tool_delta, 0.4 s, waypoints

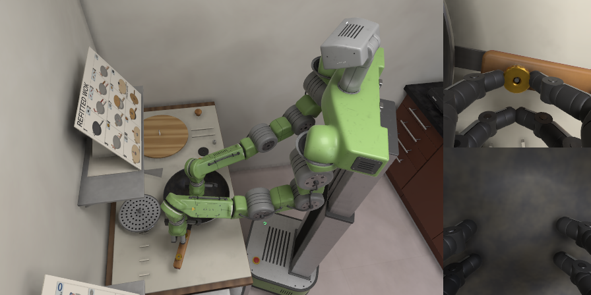R -82 1297 732, -1 100 0, -1 0 -100, 70, tips 18 -43 146, 18 43 147, -18 43 147, -18 -43 147. L -140 1225 520, 0 100 0, -2 0 -100, 17, tips 18 16 147, 18 -18 147, -18 -7 143, -18 5 143. Base. Camera 1327, 2 78 63, 100 -2 0

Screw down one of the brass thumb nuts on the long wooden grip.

R503499513500501500498t500500500i500498501m500501501r500507502 L507484502500500608485t500484494i500520492m500509496r500490495 B500500500
